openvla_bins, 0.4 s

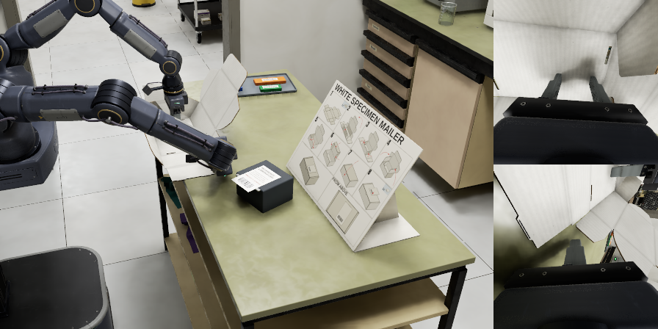R -76 -23 1725, -3 1 100, -17 -98 0, 0. L -242 -136 1919, 0 85 53, -31 -50 81, 55. Base. Camera 1740, 0 -85 -53

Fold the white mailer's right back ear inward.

126 115 152 128 129 129 0 128 128 128 128 128 128 127 128 128 128
